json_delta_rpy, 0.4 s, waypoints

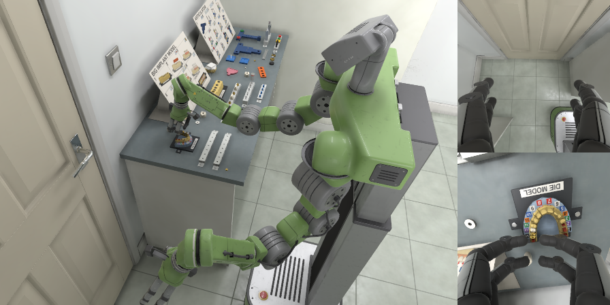R 675 -256 48, 13 -1 -99, 15 99 1, 15, tips 18 -15 131, 18 16 131, -18 14 130, -18 -15 130. L 443 459 181, 46 0 -89, 0 -100 0, 126, tips 18 74 147, 18 -74 147, -18 -74 147, -18 74 147. Base. Camera 191 809 1085, 16 -68 -71, -97 -26 3

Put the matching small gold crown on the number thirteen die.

{"right": {"position": {"x": 0.0, "y": 0.0, "z": 2.0}, "grip": 0.00, "thumb": {"thumb_x": 0.0, "thumb_y": 8.3, "thumb_z": 0.0}, "index": {"index_x": 0.0, "index_y": -9.4, "index_z": 0.1}, "middle": {"middle_x": 0.0, "middle_y": -8.2, "middle_z": 0.4}, "ring": {"ring_x": 0.0, "ring_y": 8.2, "ring_z": 0.4}}, "left": {"position": {"x": 0.1, "y": 0.0, "z": 0.0}, "rotation": {"roll": 0.0, "pitch": 0.3, "yaw": 0.0}}, "base": {"forward": 0.0, "left": -0.4, "turn_left": 0.0}}
